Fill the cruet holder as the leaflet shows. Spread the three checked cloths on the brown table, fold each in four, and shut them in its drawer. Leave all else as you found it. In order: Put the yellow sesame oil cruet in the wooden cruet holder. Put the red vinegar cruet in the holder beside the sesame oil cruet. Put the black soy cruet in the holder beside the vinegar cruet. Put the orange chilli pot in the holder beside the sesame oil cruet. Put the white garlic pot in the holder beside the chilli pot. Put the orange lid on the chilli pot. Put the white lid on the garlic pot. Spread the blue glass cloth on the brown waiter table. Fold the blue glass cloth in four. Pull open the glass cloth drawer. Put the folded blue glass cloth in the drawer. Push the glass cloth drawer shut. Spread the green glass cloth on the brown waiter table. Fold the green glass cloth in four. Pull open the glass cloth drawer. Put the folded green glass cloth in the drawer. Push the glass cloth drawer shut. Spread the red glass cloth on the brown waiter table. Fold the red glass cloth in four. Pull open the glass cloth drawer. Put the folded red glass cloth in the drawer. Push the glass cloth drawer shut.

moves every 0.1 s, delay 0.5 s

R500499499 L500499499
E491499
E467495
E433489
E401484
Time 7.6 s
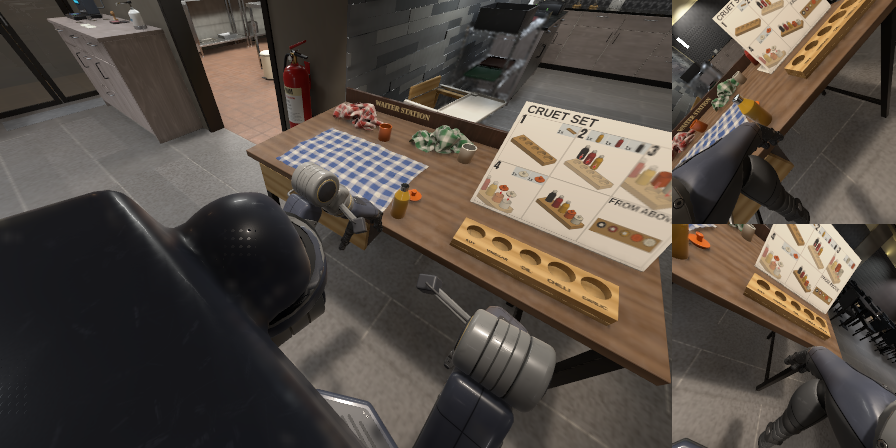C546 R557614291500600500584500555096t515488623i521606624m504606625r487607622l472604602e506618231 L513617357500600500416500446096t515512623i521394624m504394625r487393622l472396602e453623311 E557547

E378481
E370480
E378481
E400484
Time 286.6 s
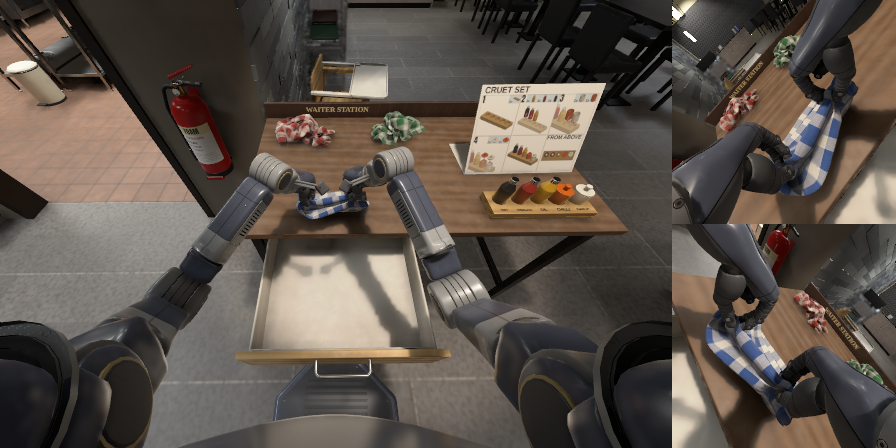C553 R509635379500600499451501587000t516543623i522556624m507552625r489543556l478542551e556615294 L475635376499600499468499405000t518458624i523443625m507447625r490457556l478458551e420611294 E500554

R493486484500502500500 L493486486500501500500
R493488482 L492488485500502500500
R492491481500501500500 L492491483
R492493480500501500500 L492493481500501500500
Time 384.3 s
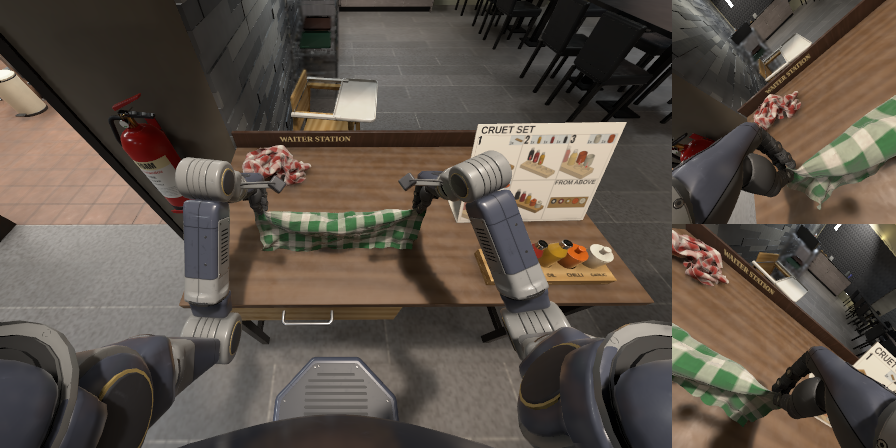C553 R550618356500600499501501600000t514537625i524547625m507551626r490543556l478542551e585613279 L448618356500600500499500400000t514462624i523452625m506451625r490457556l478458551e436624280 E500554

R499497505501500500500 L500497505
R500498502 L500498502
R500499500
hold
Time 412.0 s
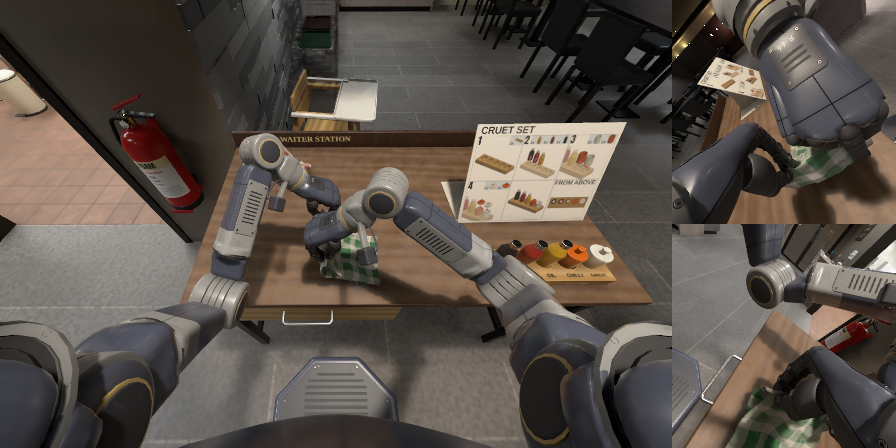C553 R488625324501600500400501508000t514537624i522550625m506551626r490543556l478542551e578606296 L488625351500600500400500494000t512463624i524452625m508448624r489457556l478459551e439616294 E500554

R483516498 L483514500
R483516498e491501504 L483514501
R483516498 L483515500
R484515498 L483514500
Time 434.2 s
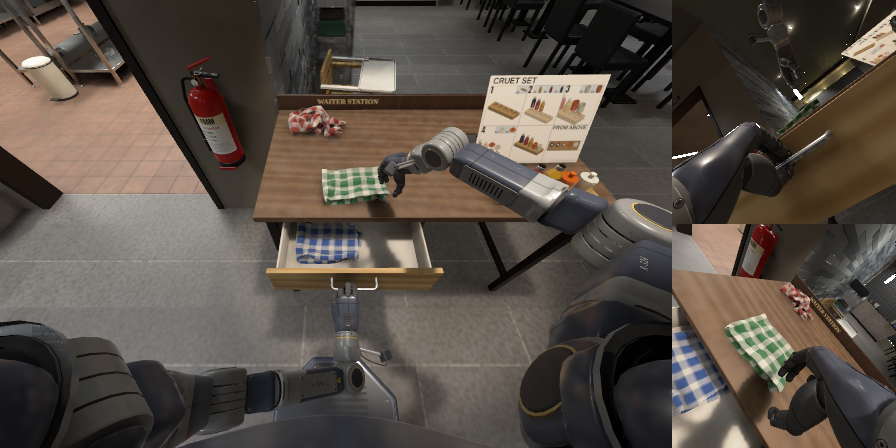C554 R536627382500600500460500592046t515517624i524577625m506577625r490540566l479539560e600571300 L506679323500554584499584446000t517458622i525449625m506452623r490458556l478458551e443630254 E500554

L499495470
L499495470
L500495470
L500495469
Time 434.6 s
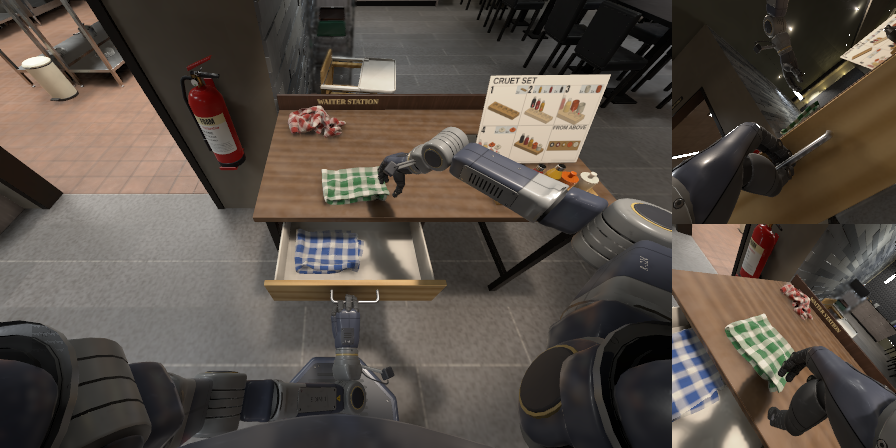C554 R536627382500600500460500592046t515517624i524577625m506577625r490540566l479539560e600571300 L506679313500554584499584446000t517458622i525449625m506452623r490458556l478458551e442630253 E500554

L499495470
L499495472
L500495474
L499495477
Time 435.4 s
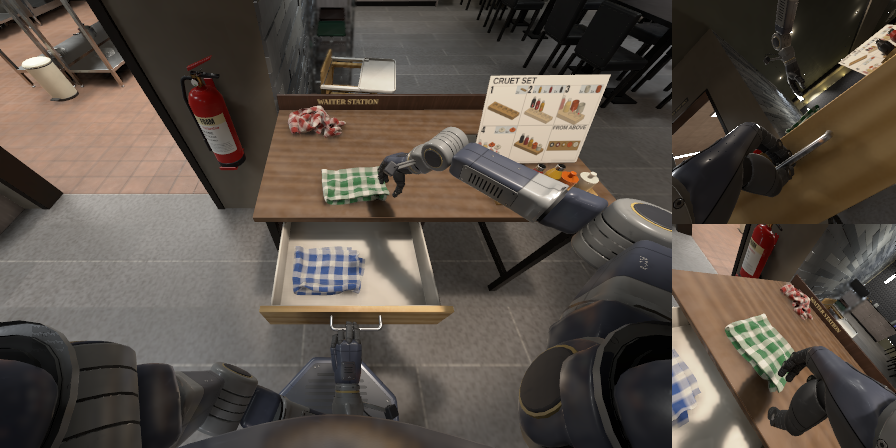C553 R536627382500600500460500592046t515517624i524577625m506577625r490540566l479539560e600571300 L506679294500554584499584446000t517458622i525449625m506452623r490458556l478458551e445630255 E500554

hold
hold
L499499498500500500500
hold
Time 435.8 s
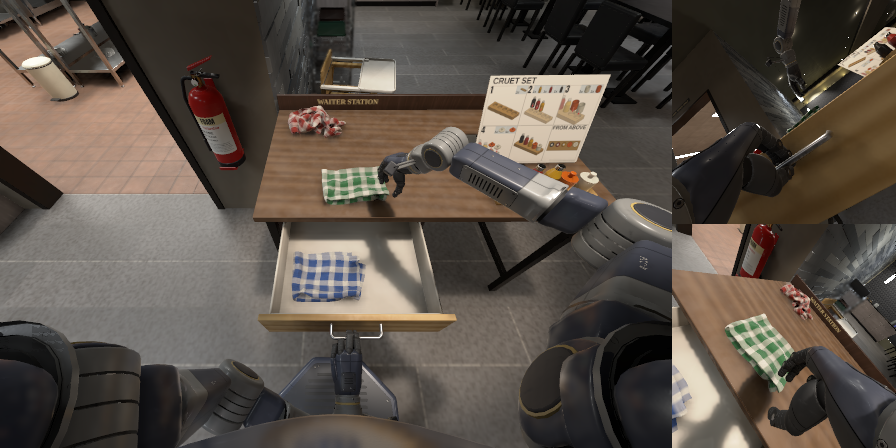C553 R536627382500600500460500592046t515517624i524577625m506577625r490540566l479539560e600571300 L506679290500554584499584446000t517458622i525449625m506452623r490458556l478458551e447630256 E500554

Lt504466480i493521490m498513492r500499500
hold
L499500499i492522489
hold
Lt504466480i492524488
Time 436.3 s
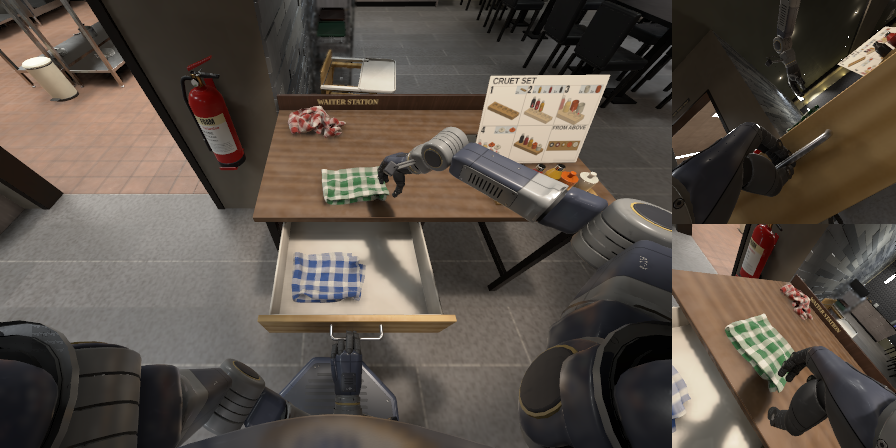C553 R536627382500600500460500592046t515517624i524577625m506577625r490540566l479539560e600571300 L506680290500554584499584446000t517457622i524450625m506454622r490458556l478458551e448630256 E500554

Lm499509494
hold
L499500499i491526486m499508495
Lt504468480
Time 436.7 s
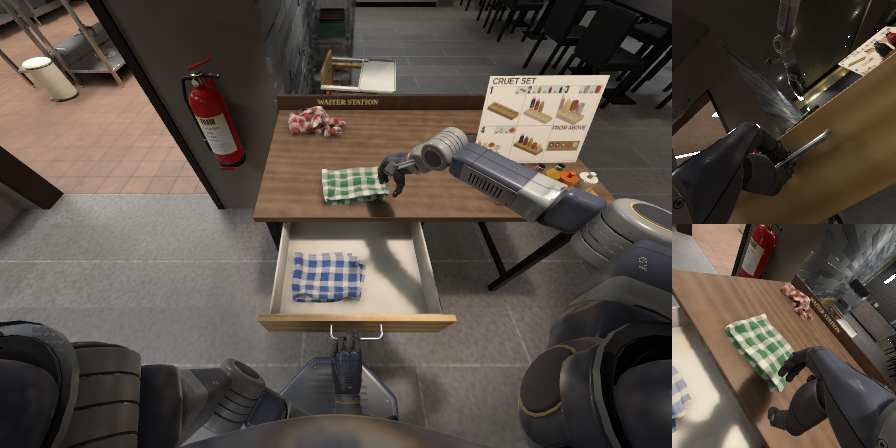C553 R536627382500600500460500592046t515517624i524577625m506577625r490540566l479539560e600571301 L506680291500554584499584446000t517456622i525449626m506457621r490457556l478458551e448630257 E500554

Lt503469480i492525487m498509493
L499499497500500500500i492523488m498509494
Lt501481490i496514494m499505497
Lt499498498i500501500m499500500
L500499497t499503500i499497501m499498501
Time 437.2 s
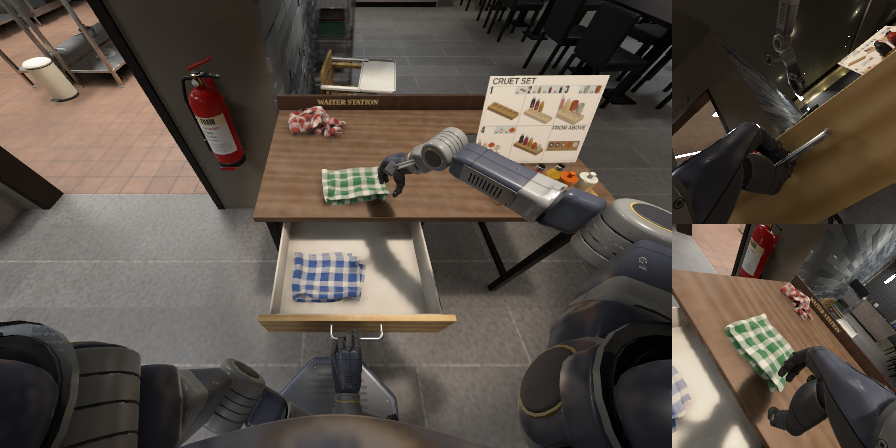C553 R536627382500600500460500592046t515517624i524577625m506577625r490540566l479539560e600571301 L506680291500554584499584446000t517455622i524449626m505458620r490457556l478458551e448630257 E500554

Lt499504500i498496501m499496501
Lt499505500i499497500m500495501
Lt498508500i500494499m500491501r500501501l500501501
Lt497518502i498486497m500481503r500500503l500500503
Lt498525503i499475498m501472504r500501504l500501504
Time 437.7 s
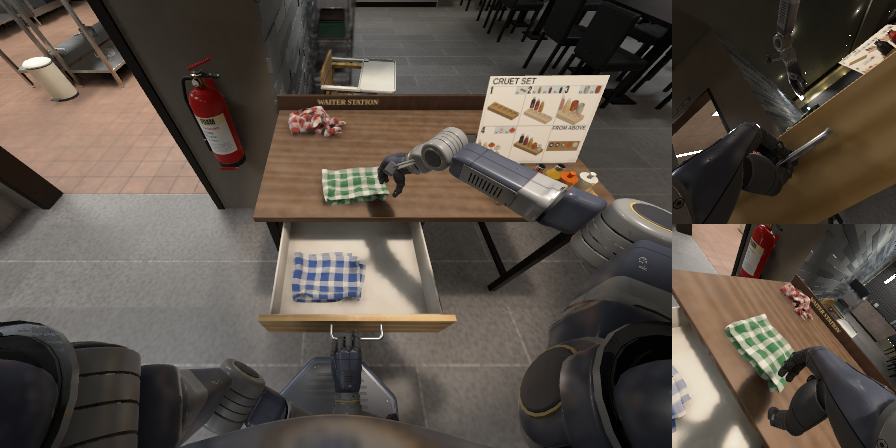C553 R536627382500600500460500592046t515517624i524577625m506577625r490540566l479539560e600571301 L506680291500554584500584446000t517456621i528447626m505459620r490457556l478458551e448630257 E500554

Lt499519502i499482499m501477503r500503504l501502506
Lt500509501m501486501r500503504
Lr500502504l500500502
Li499496501m501498500r500500502l500500502
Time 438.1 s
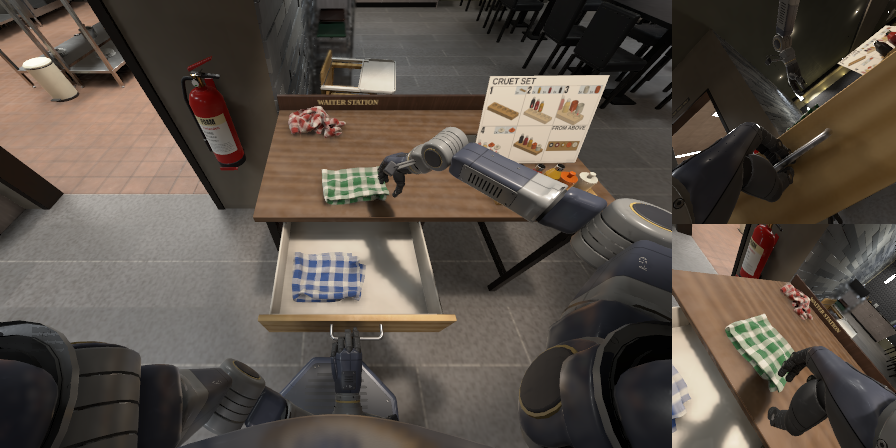C553 R536627383500600500460500592046t515517624i524577625m506577625r490540566l479539560e600571301 L506680291500554584499584446001t516463621i526443627m504451622r490458557l478458551e448630257 E500554

Lr500500502
hold
Li500496500m501498500r500500502
Li500495500r500499501l501501501
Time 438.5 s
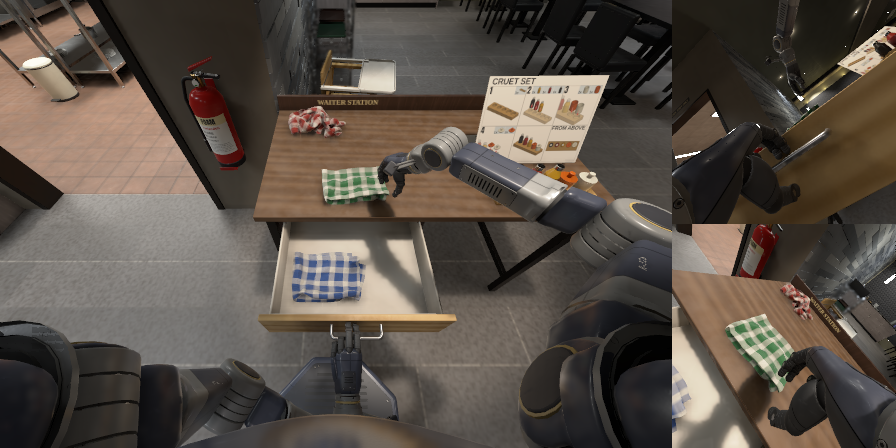C553 R536627383500600500460500592046t515517624i524577625m506577625r490540566l479539560e600571301 L506680291500554584499584446044t515484624i524425625m505424625r490461562l479460558e448630257 E500554

hold
Li500495501m500498501
hold
Li501494501
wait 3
Li501493500
Lm499498500
hold
Li501493501m499498501
hold
hold
R499500500 L500494492
R499500501 L500488483500501499500i501492500m500498500
R499500501 L499486481i500500499m501500499
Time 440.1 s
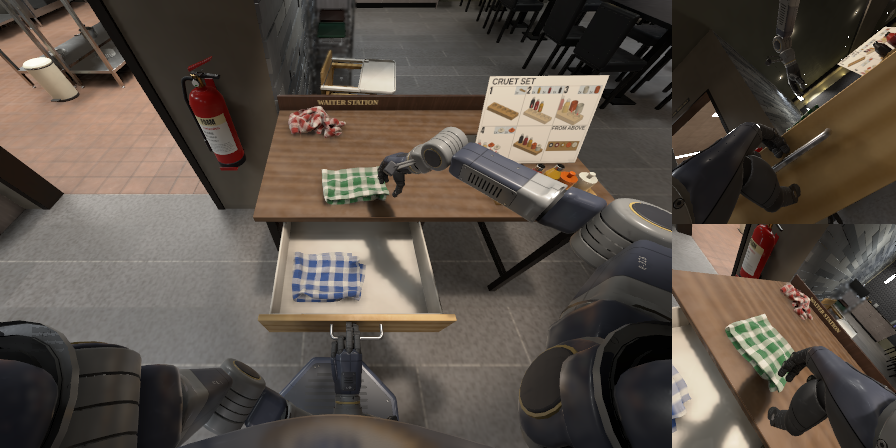C553 R536627383500600500460500592046t515517624i524577625m506577625r490540566l479539560e600571301 L506680291500554584499584446046t515484624i523424625m506423625r491460566l479461560e448630257 E500554

R499500501 L498484484499501500500i500505499m501501499
R499501502500499500500 L498477489497502500500
R498501503 L497470496495503500500i500503500m500501500
R498501503500499500500 L495468501494504500500
R498501502 L494469503493504500500
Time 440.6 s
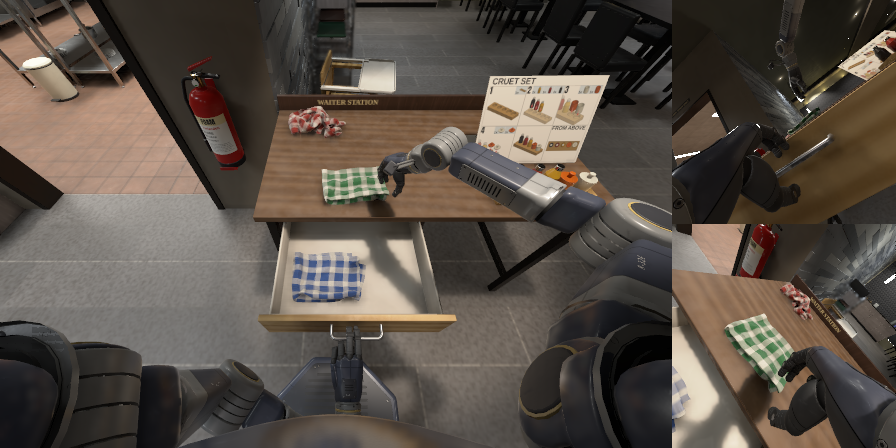C553 R536627383500600500460500592046t515517624i524577625m506577625r490540566l479539560e600571301 L506677286501554584499584446050t515484624i524417626m506421626r491460566l479461560e448630256 E500554

R498501502 L494473506492504500500
R499501503501499500500 L493477509491505501500
R499501503 L492479510491505501500
R498501503500499500500 L491479510491505501500
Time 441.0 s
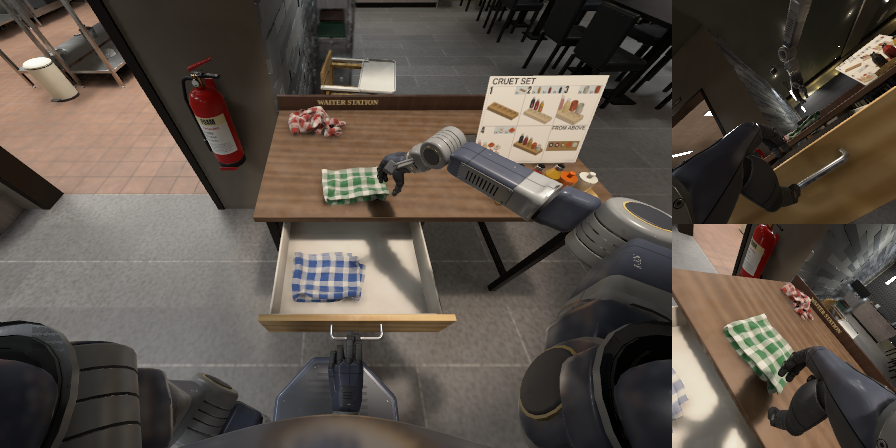C553 R536628385500600500459500591046t515517624i524577625m506577625r490540566l479539560e599572302 L505666283504560580497580440047t515484624i524422625m507422625r491460566l479461560e437630252 E500554

R498501503 L491479510491505501500
R499501503 L492480511491505501500
R499501502500499500500 L493482514491505501500
R499501502 L493484518492504501500
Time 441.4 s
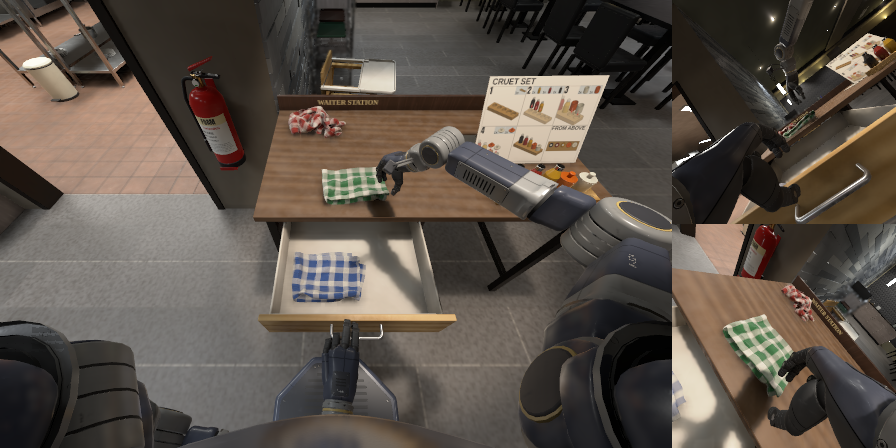C553 R536629386500600500458500591046t515517624i524577625m506577625r490540566l479539560e598572303 L503656285507569572493573432047t515484624i524422625m506423625r491460566l479461560e421626241 E500554

R499501503 L493488524493503501500
R499501503500499500500 L494491529494502501500
R499501503 L494491531495501501500
R499501502 L494491531495501501500e510505501
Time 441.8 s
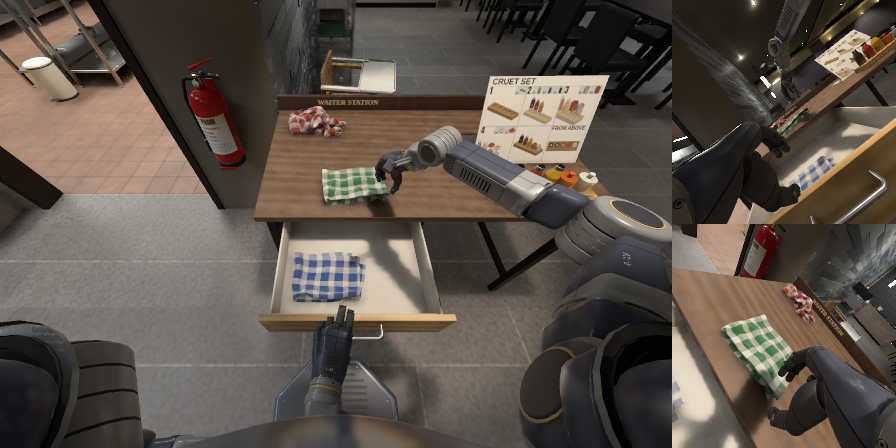C553 R535630388500600500457500590046t515517624i524577625m506577625r490540566l479539560e597573304 L500647291511580559485560422047t515484624i524422625m506423625r491460566l479461560e412622235 E500554

R499501502501499500500 L495491531495502501500
R499501503 L495491531495502501500
R499501503500499499500 L494492531495502502500
R499502502 L494492531495502502500
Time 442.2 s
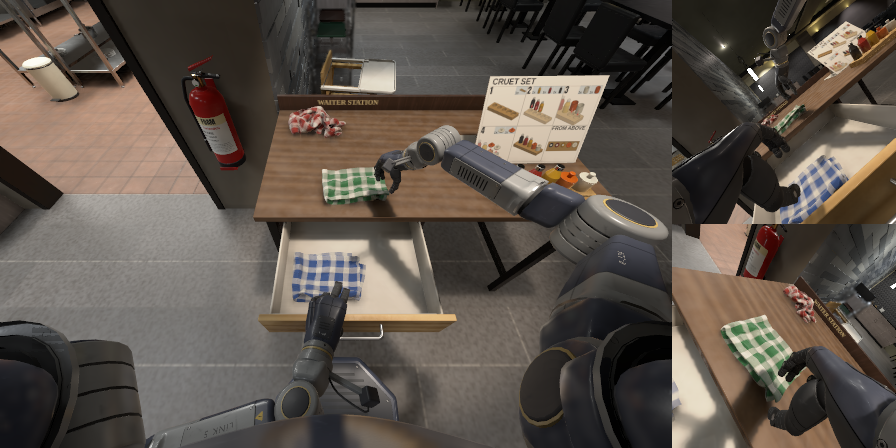C553 R535630390500600500456500590046t515517624i524577625m506577625r490540566l479539560e596573305 L497642302512586549480551416047t515484624i524422625m506423625r491460566l479461560e410620231 E500554

R499501502500499500500 L494491531495502501500
R499501503 L495491531494502501500
R498501503 L495492531494501502500
R498501502500499500500 L495492531495501502500
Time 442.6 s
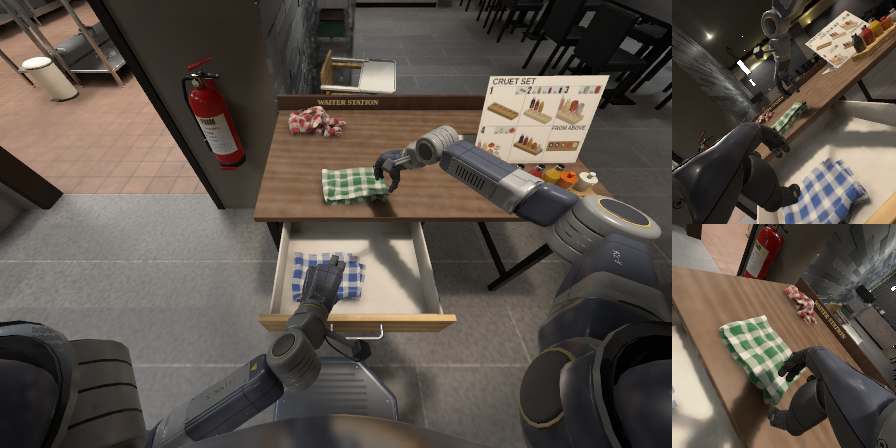C553 R535631391500600500455500589046t515517624i524577625m506577625r490540566l479539560e594574305 L495638316512590542477544413047t515484624i524422625m506423625r491460566l479461560e416623231 E500554

R499501502 L497494531495502501500
R499501502 L498496531495501501500
R499501503 L500498532495500502500
R499501503500499500500 L501500532496500502500
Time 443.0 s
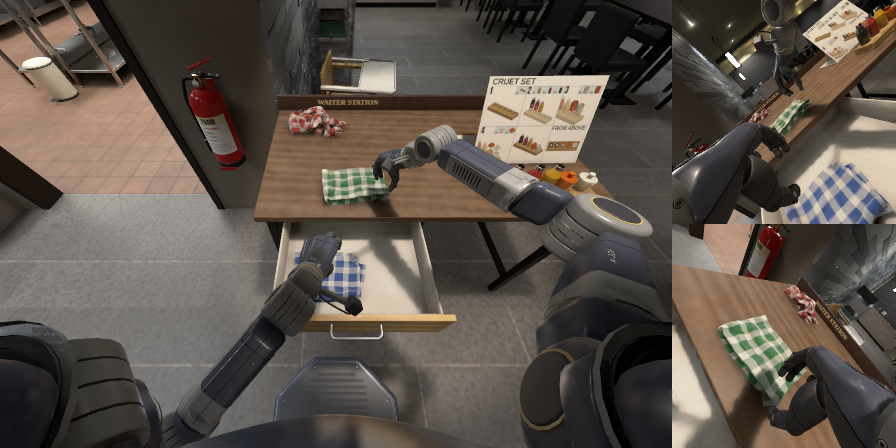C553 R535632393500600500454500589046t515517624i524577625m506577625r490540566l479539560e593574306 L493635330511594534474535410047t515484624i524422625m506423625r491460566l479461560e428627237 E500554

R498501503 L502501532496500501500
R499501502501499500500 L502501532495500501500
R499501502 L502500533496500501500
R499501503500499500500 L501500532496500502500
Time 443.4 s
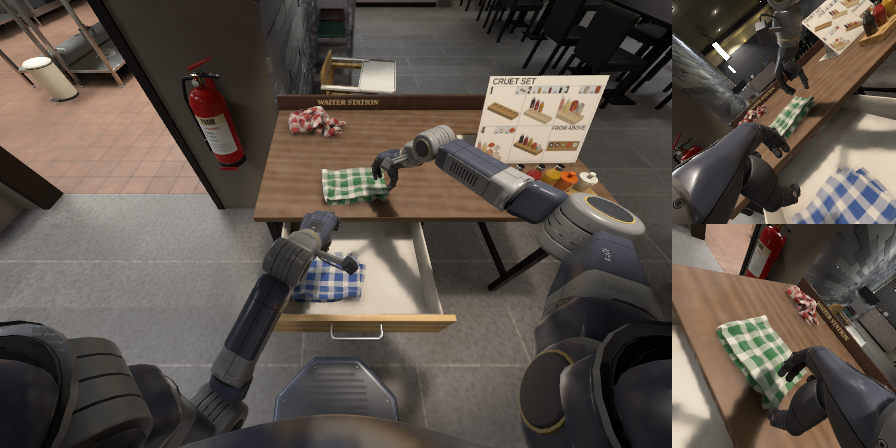C553 R534633394500600500453500588046t515517624i524577625m506577625r490540566l479539560e592575307 L491633344509596526472527408047t515484624i524422625m506423625r491460566l479461560e442630248 E500554

R498501503 L501500532496500502500
R498501502 L501500532496500501500e519485531
R498501502500499500500 L501500532495500501500
R499501502 L502500532495500502500
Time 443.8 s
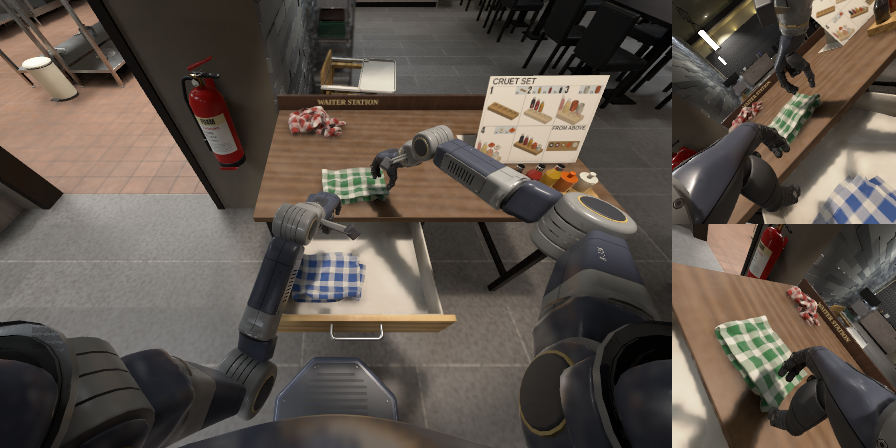C553 R534634396500600500452500588046t515517624i524577625m506577625r490540566l479539560e590575308 L493634358507598518471519406047t515484624i524422625m506423625r491460566l479461560e454629262 E500554

R499501502 L502501532496500502500
R498501502 L502501531497500501500
R498500502500499499500 L501500528497499501500
R499500501 L500499523497499501500
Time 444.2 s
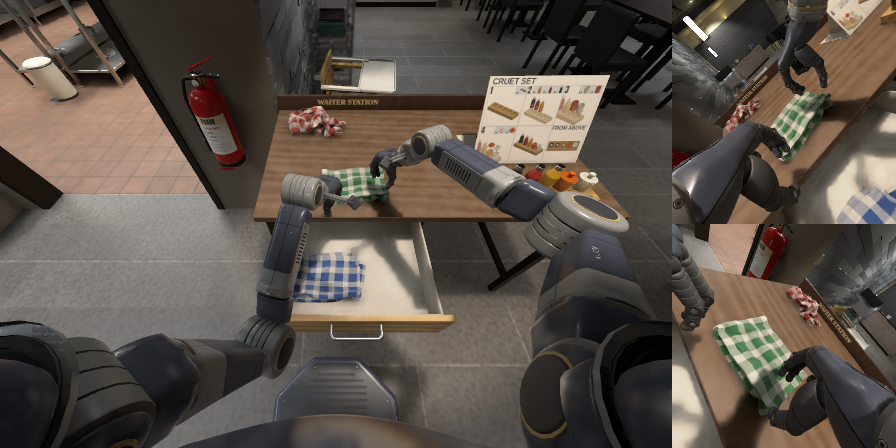C553 R533635397500600500451500587046t515517624i524577625m506577625r490540566l479539560e588576309 L494634373504599511470512405047t515484624i524422625m506423625r491460566l479461560e462623275 E500554

R499500501 L500499516498500501500
L500499509
L499499503500500500500
hold
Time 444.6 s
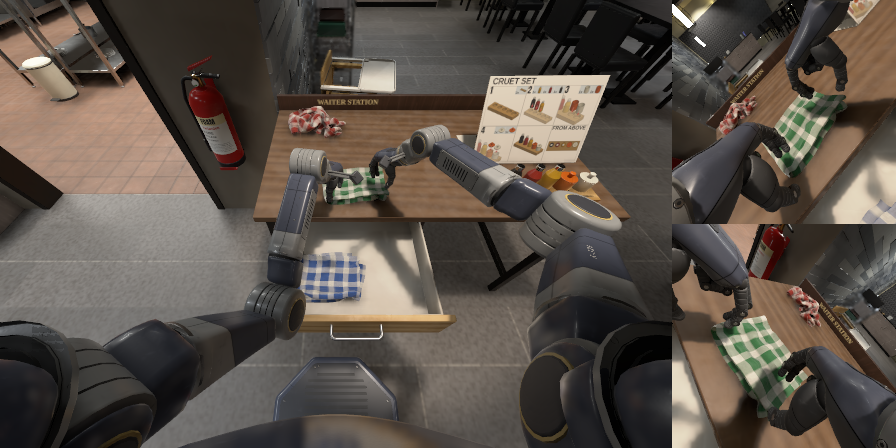C553 R533636399500600500450500587046t515517624i524577625m506577625r490540566l479539560e587576309 L495635387502600503470504405047t515484624i524422625m506423625r491460566l479461560e467614289 E500554

L499499499
hold
hold
hold
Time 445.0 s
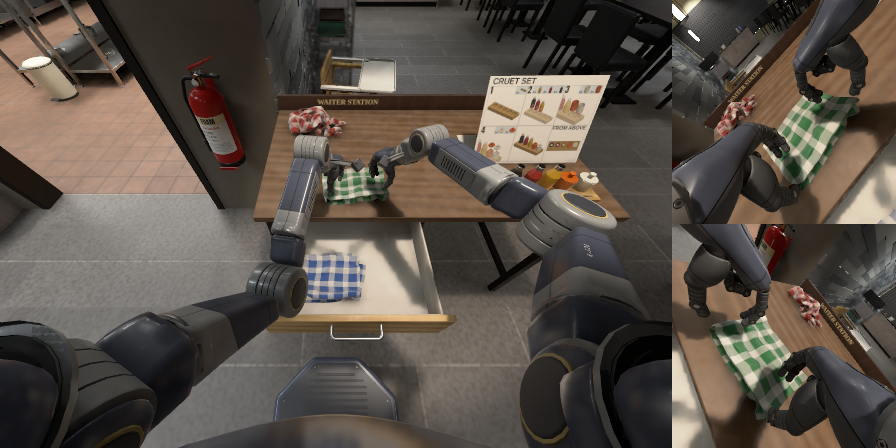C553 R533636399501600500449501586046t515517624i524577625m506577625r490540566l479539560e586576310 L495635393500600500470500405047t515484624i524422625m506423625r491460566l479461560e468608297 E500554

hold
R498498498
hold
R499499499
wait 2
R499502499e498499501 L500503500
R499506499e497501501 L499506501
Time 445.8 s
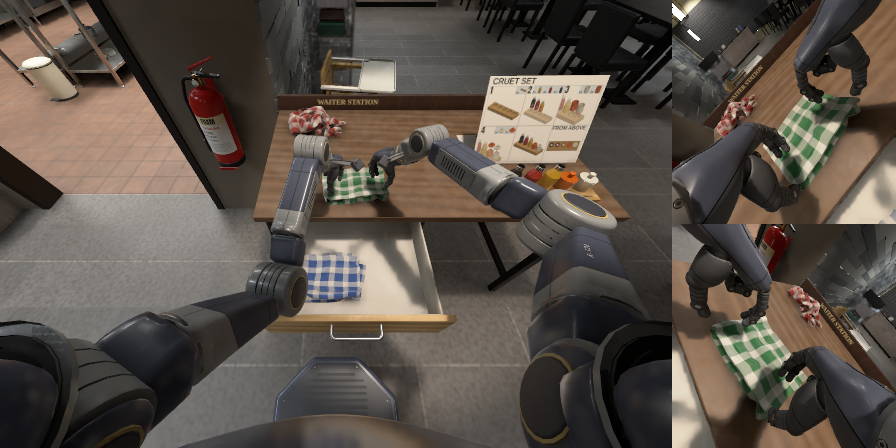C553 R533636399500600500449501586046t515517624i524577625m506577625r490540566l479539560e586576310 L495635394501600500470500405047t515484624i524422625m506423625r491460566l479461560e468608297 E500554

R498510500501499501500e495505502 L499511502
R498515500 L499515503
R499518500 L499518503
R499519500 L499519503
R499519499 L499521502
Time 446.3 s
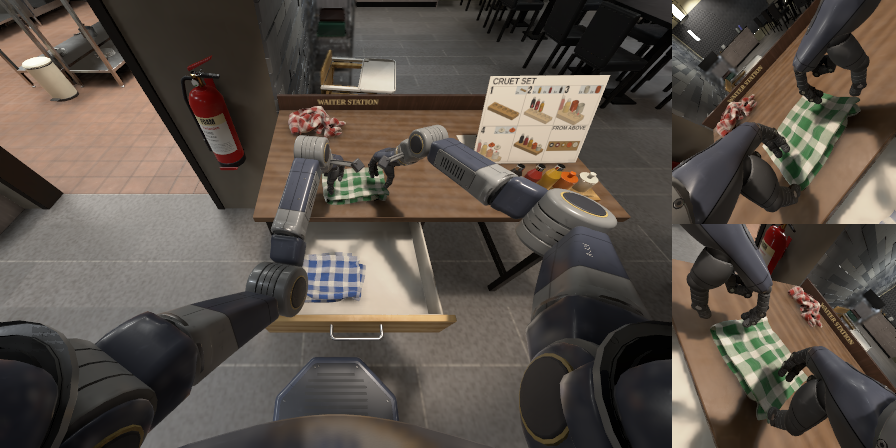C553 R533637400500600500449500586046t515517624i524577625m506577625r490540566l479539560e586576310 L495636394501600500470500405047t515484624i524422625m506423625r491460566l479461560e468608297 E500554

R499519499 L498521501
R498517499 L499518499
R499514499 L499515499
R499509499 L500510499
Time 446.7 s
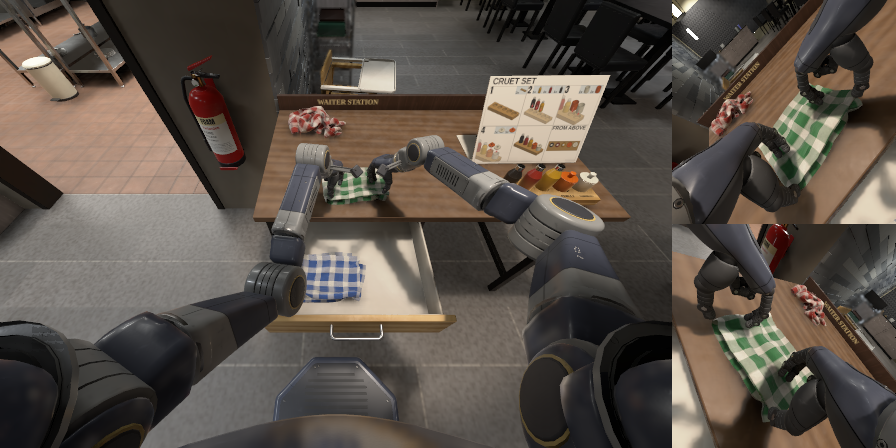C553 R532643400499600500449499586046t515517624i524577625m506577625r490540566l479539560e584579310 L495642395501600500470500405047t515484624i524422625m506423625r491460566l479461560e468608297 E500554

R499505499 L500506499
R500502498
R500500498
hold
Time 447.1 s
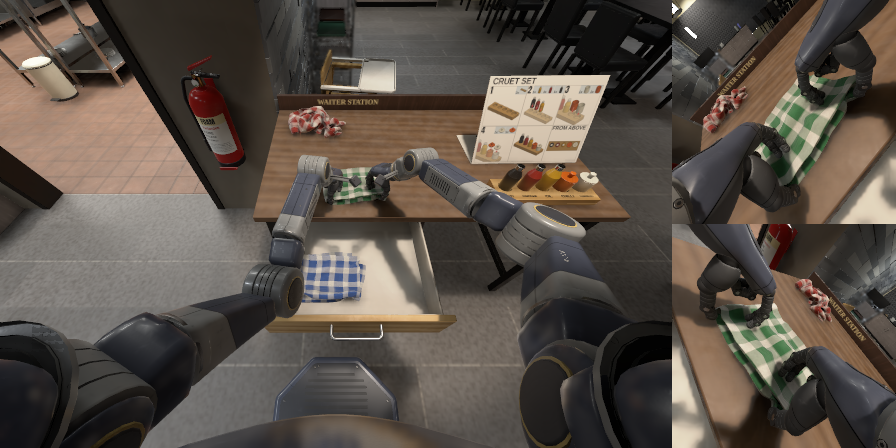C553 R532652400500600500449499586046t515517624i524577625m506577625r490540566l479539560e581584310 L495652396501600500470500405047t515484624i524422625m506423625r491460566l479461560e467609297 E500554

hold
L499500499
R499501499 L499501499
R499503499 L499502498
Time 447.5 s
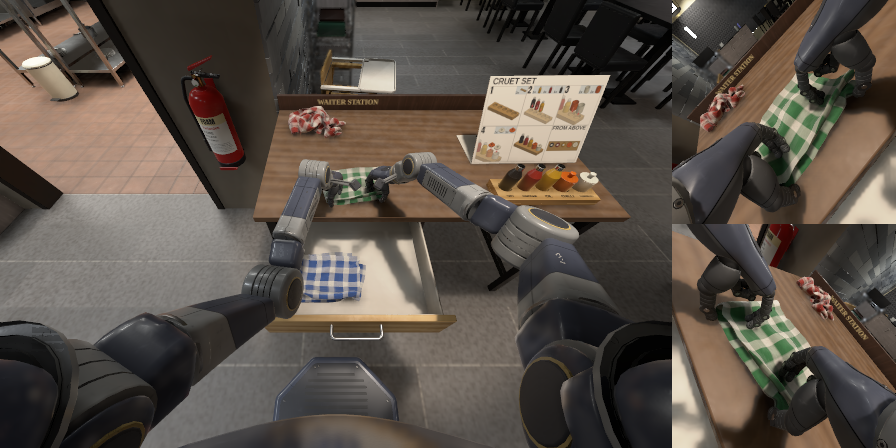C553 R532655400500600501449499586046t515517624i524577625m506578625r490540566l479539560e580586310 L495655396501600500470500405047t515484624i524422625m506423625r491460566l479461560e466609297 E500554

R499503498 L499503498
R499503498 L499503499
R500503498 L499504499
R500504498 L499504499
R500504499i500500501 Li499500500
hold
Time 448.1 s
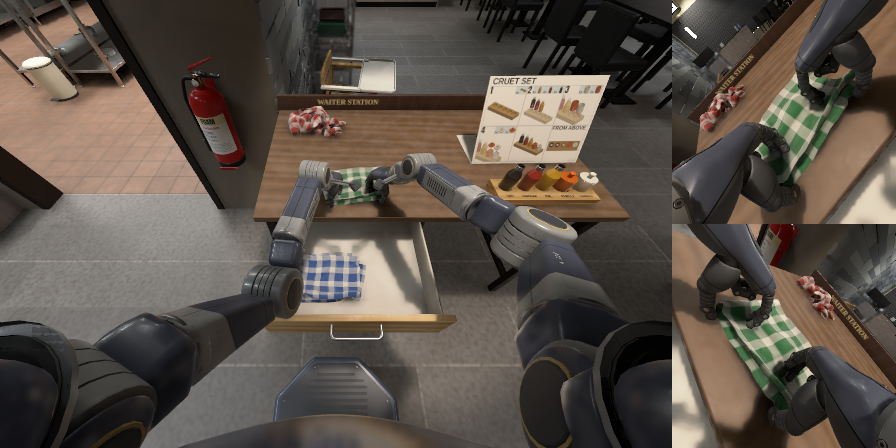C553 R532656400500600500449499586046t515517624i524577625m506578625r490540566l479539560e579586310 L495655396501600500470500405047t515484624i524422625m506423625r491460566l479461560e466609296 E500554

Rm500500501 L499504499499500501500i499500501
hold
Lm500499501
Rt500505501i500494500m500495501 Lt500495500i500505500m500504501
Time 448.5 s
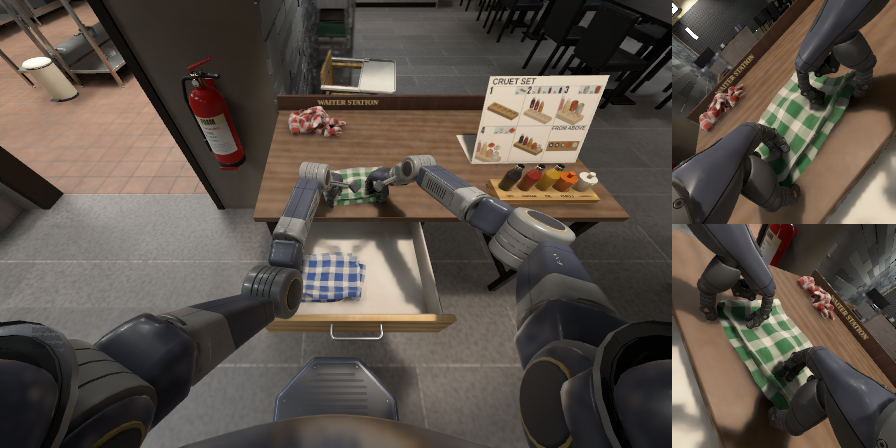C553 R532656401499600501449498586046t515517624i524577625m506578625r490540566l479539560e579587310 L495656397501600501470501405046t515484624i524423625m506423625r491460566l479461560e466609297 E500554

R499504499t500505500m500495500 L499504499i500506500
R499504500t500505500i500494500m500495500 L499504500i500506500m500505500
Rt500505500i500493500m500495500 L499504499t500496501i500506500m500506500
R500504498i500494500m500495500 L499504499i500507500m500506500
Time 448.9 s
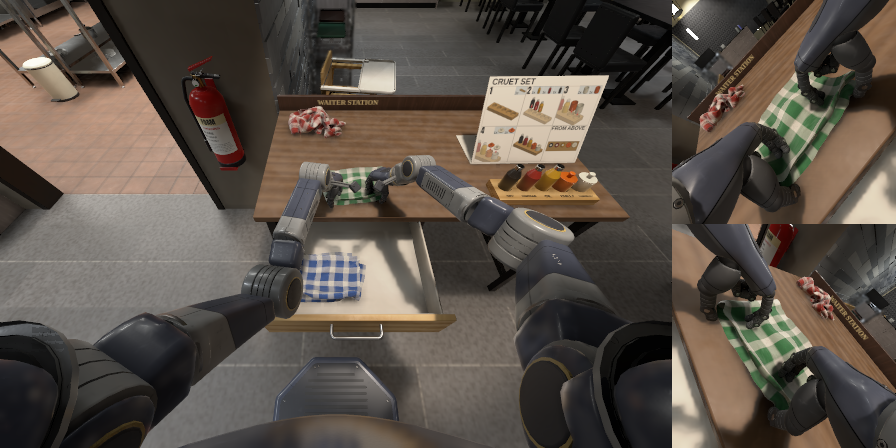C553 R532656401499600502449498586045t515517624i524577626m506577625r490540566l479539560e579587310 L495656397501600501470501405046t515484624i523424626m506423625r491460566l479461560e466609297 E500554

R499504499t500504500i500493499m500495500 L499504499t500496500i500507500m500505500
R499504499t500505500i500492499m500495500 L499505499t500494500i500507500m500506500
R499504499t500505500m500495500 L499506499t500494499i500508499m500506499
R500504499t499505500i500494500m500495500 L499506499t500494500i500508499m500506500
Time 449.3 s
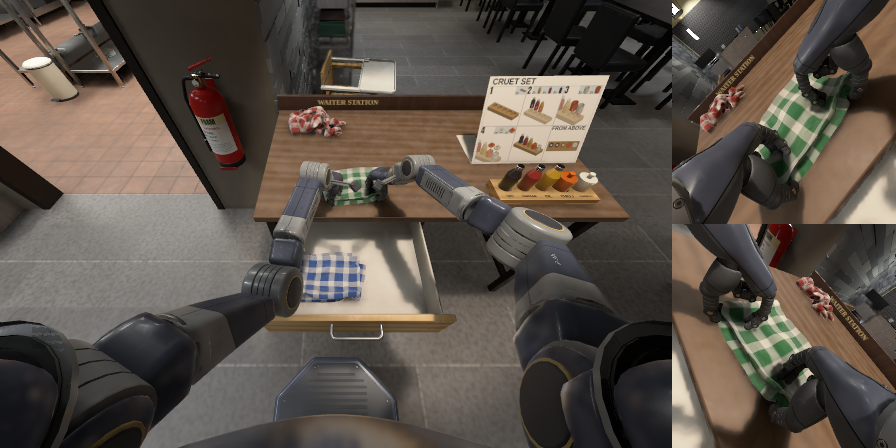C553 R532656402499600502449498586036t515521624i524572626m506572625r490540566l479539560e578587310 L495656398501600501470502405036t515479624i524428626m506428625r491460566l479461560e466609298 E500554

R500504499t499505500i500494500m500495500 L499506499t500495500i500508499m500505500
R499504499t500505500i499494500m500495500 L499506499t500496500i499501500m500505500
R499504499t500506499m500495500 L499507499t500494500m500505500
R500504500t500507499i500499499m500495500 L499507499t500494500m500505500
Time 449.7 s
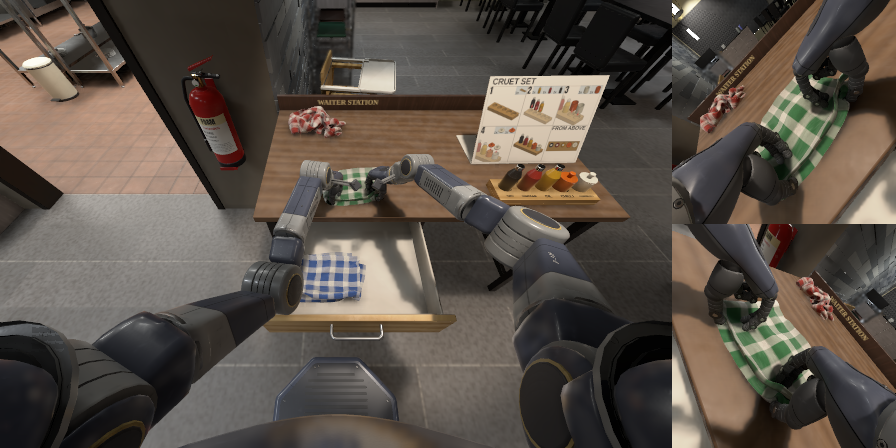C553 R531656402499600502449498586025t516526625i524566626m506567625r490540566l479539560e577587311 L496656399501600501470502405024t515474625i524434626m506435626r491460566l479461560e466608298 E500554

R500505500t500507499i500500499m500495500 L499506499t500494499m500505500
R499504500t499502500m500495500 L498506500t500493499m500505500
R499504500t499501499m500495500 L499506500m500501500
R500504500m500495500 L499506499t500494500m500499500
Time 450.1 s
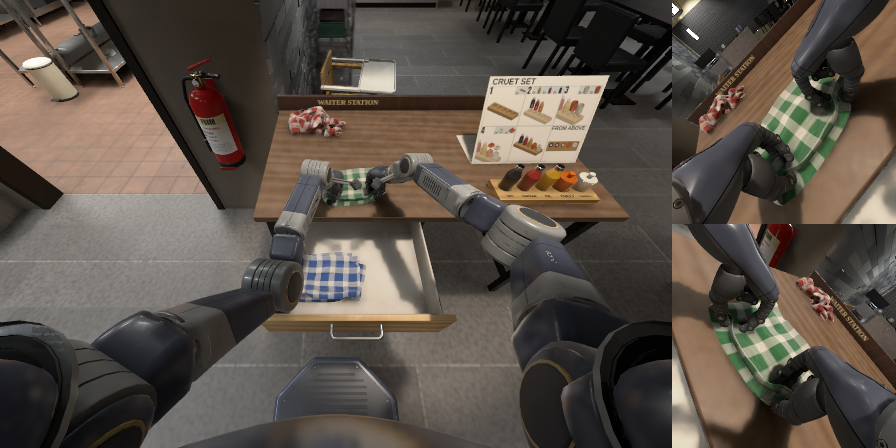C553 R531656403499600502449498586016t515530625i524561626m506561625r490540566l479539560e576587312 L496656400501600501470502405012t515469625i524440625m506442625r491460566l479461560e466607300 E500554

Rt500509498i500498500m499497499 Lt501491497i500502499m499504498l500500499
Rt502523492i499492497m499492495r500500497l500501498 L498506499t502478491i499509497m499511495r499500498l500500498
Rt504533486i498486495m499487492l501500497 Lt504468483i498516494m498517491r500500497l500500497
Rt504533484i497485494m499485491r500500497l501500497 Lt504466482i497516494m499516491r500500497
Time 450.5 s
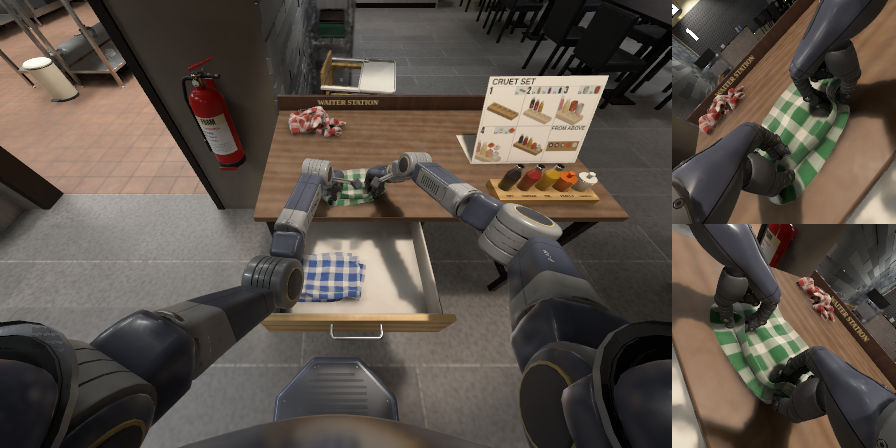C553 R530656404499600501449498586011t516533625i524560625m507556625r490540566l479539560e575586313 L496656401501600501470501405005t515464625i523441625m507446625r491460566l479461560e467606301 E500554

Rr500500497l501500498 Lr500500497l501500497
Rr500500497l500500498 Lr500500497
R501502499r500500497l500500498 L498504498r500500497l501499498
R501499499r500500497l500501498 L498501498r500500497l500500498
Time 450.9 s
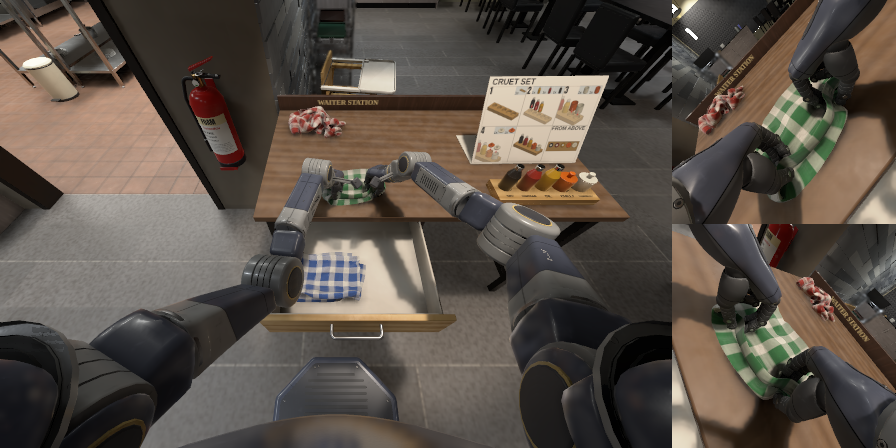C553 R530656404499600501449499586003t516538623i524558624m506554625r490540564l479539558e574586313 L496656401501600501470501405000t515460624i523443624m506448624r490460564l479461559e467605301 E500554

R501495499l500501498 L498497498l500500498
R501489499499500499500r500501498l500501498 L498490498r500499498l500500498
R500483499m501484491r500501498l500501498 L499484498l500499498
R500481498 L499481498r499499499
